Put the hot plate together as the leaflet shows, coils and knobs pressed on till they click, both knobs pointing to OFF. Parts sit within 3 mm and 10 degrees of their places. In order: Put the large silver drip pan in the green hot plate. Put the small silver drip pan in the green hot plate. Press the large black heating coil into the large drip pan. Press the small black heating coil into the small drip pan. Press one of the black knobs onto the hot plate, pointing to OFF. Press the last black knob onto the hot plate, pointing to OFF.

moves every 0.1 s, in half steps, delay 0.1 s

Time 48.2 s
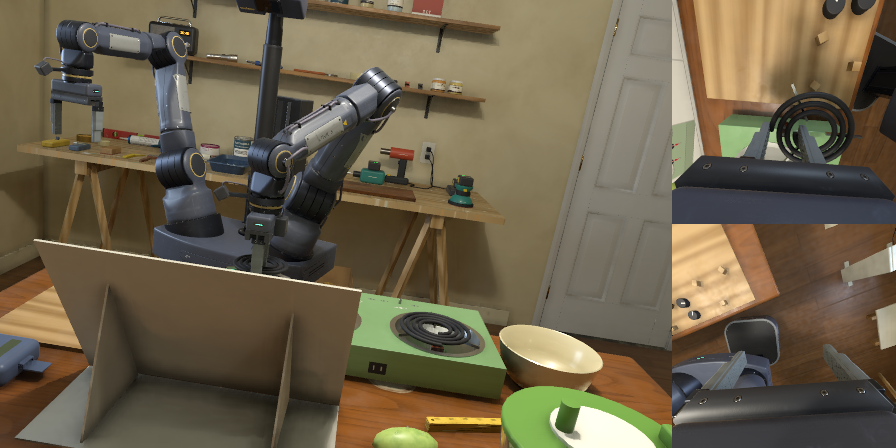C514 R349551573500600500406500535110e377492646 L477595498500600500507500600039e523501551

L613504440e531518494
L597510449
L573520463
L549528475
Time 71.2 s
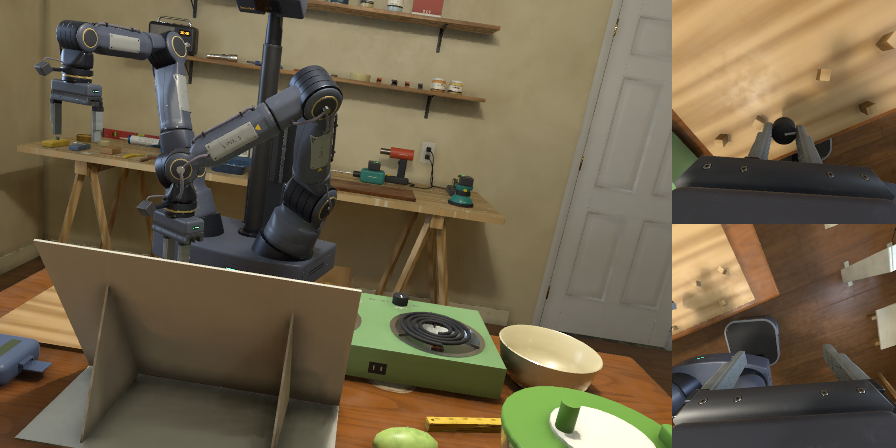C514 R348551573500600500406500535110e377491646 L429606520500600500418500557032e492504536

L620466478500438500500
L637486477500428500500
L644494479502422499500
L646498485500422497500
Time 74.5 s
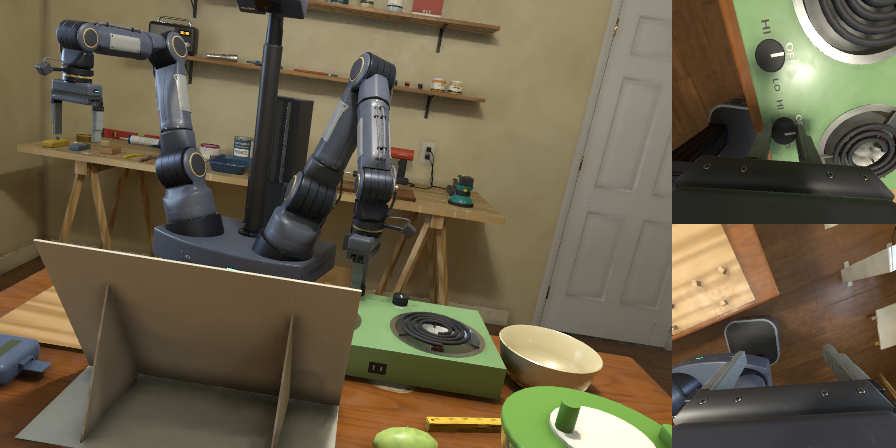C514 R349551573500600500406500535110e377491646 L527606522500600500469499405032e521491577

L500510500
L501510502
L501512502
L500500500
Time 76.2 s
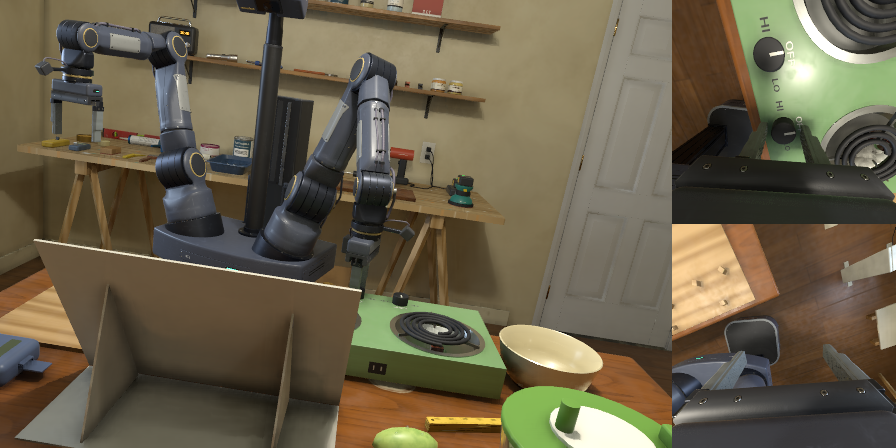C514 R349551573500600500406500535110e377491646 L527607522500600499469499405046e521491575

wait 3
L500486503
L500468503
L501440504
L500416510501500502540
L502392529500500500540
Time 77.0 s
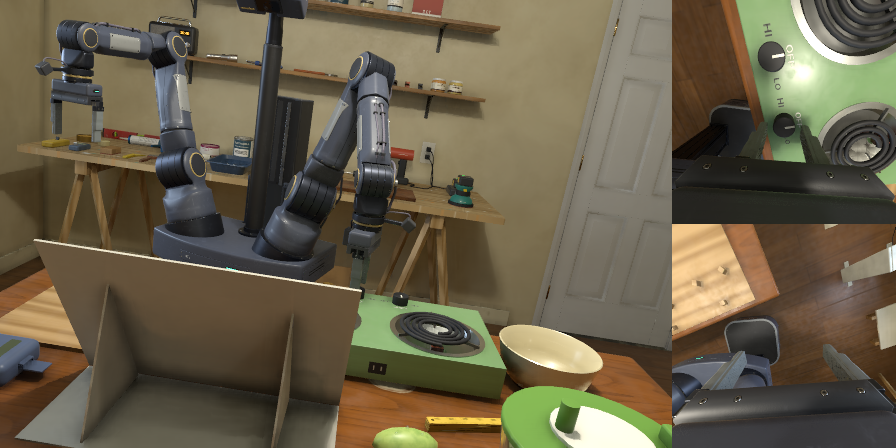C514 R349551573500600500406500535110e377491646 L527601522500600499469499405046e520490581

L503382549500500500540
L504394560500500500540
L504414558501500502540
L504440545503500500540
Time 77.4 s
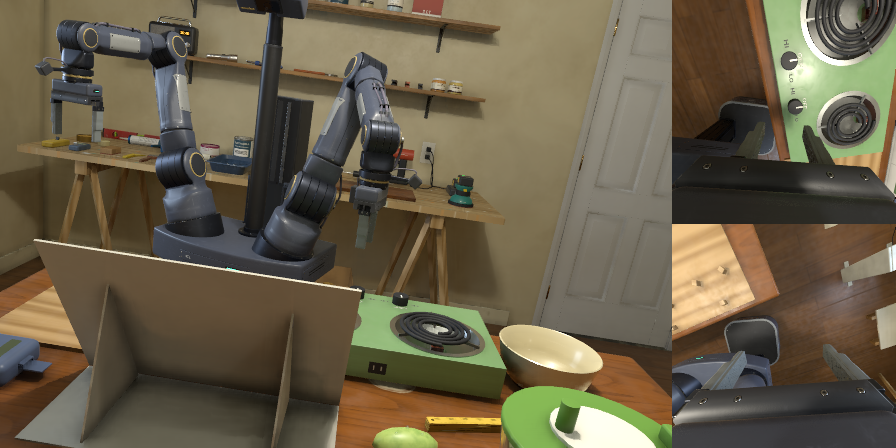C514 R349551573500600500406500535110e377491646 L527578530500600498469499405061e517490603

L502464529503500500535
L501484514
hold
L500500500500500500500
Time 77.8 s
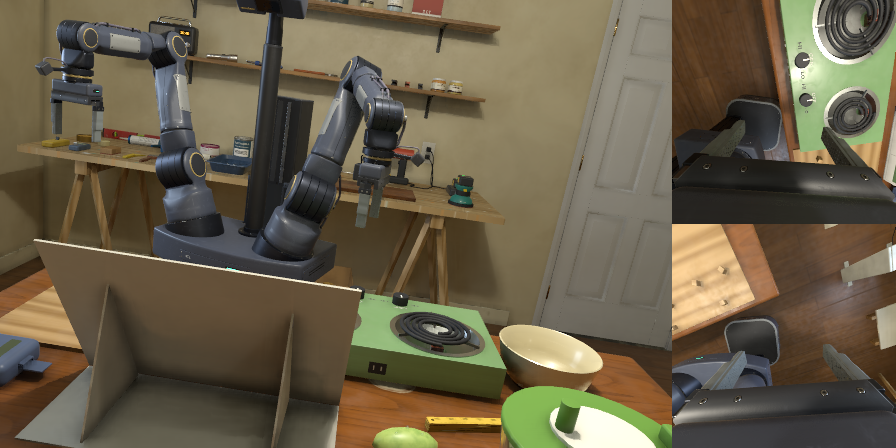C514 R349551573500600500406500535110e377491646 L528569537500600499469499405110e515492612

L500500500
hold
hold
hold
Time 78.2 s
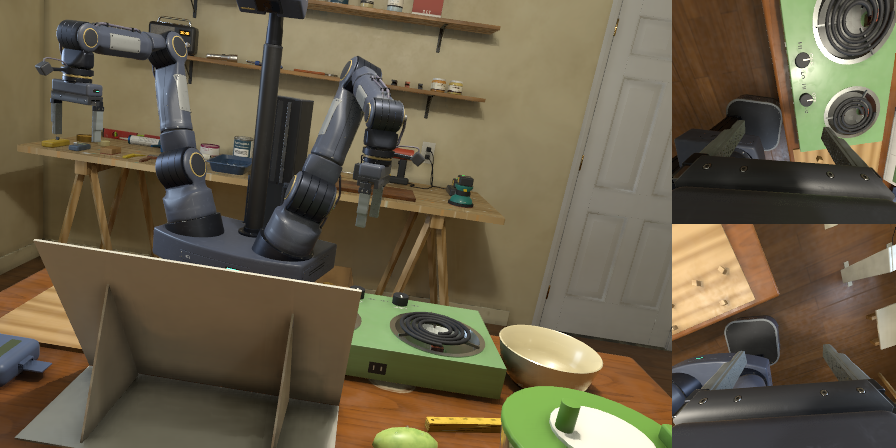C514 R349551573500600500406500535110e377491646 L528569537500600499469499405110e515492612

hold
hold
hold
hold
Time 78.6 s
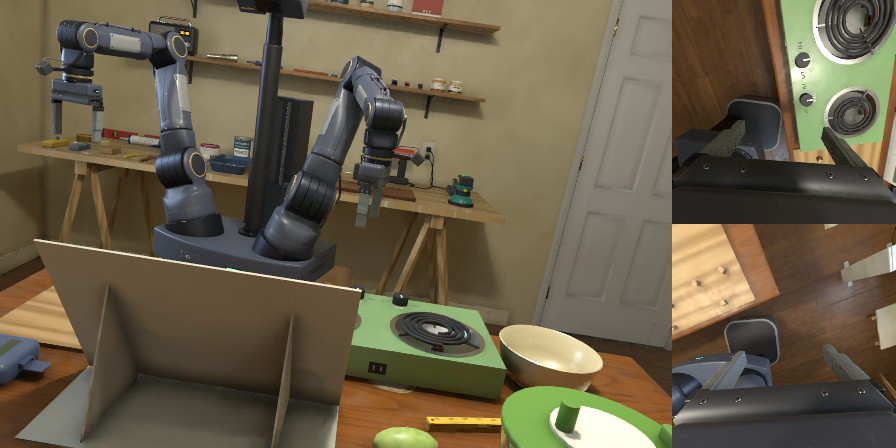C514 R349551573500600500406500535110e377491646 L528569537500600499469499405110e515492612

done
